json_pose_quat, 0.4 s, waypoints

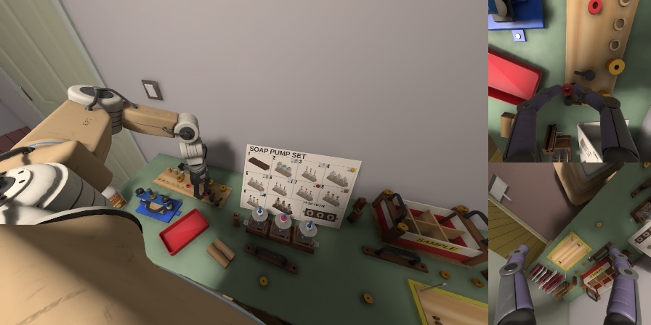R 282 -314 356, 0 0 -100, 50 87 0, 126, tips 0 -74 146, 0 74 147. L 323 445 67, 0 0 -100, 94 34 0, 15, tips 0 12 146, 0 -19 146. Base. Head 38 42. Camera 89 52 621, 59 45 -67, 61 -79 0
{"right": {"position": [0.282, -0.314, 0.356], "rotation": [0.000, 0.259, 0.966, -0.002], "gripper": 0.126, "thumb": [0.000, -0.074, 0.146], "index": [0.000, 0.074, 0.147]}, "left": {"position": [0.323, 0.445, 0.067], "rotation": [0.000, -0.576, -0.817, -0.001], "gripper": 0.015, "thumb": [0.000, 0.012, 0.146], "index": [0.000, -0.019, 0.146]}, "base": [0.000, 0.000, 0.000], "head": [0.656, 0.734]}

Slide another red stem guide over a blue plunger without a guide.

{"right": {"rotation": [0.000, 0.252, 0.968, -0.003]}, "left": {"position": [0.336, 0.355, 0.104], "rotation": [0.001, -0.729, -0.685, -0.001], "gripper": 0.000, "thumb": [0.000, 0.006, 0.143], "index": [0.000, -0.010, 0.144]}, "base": [0.000, 0.001, 0.000]}
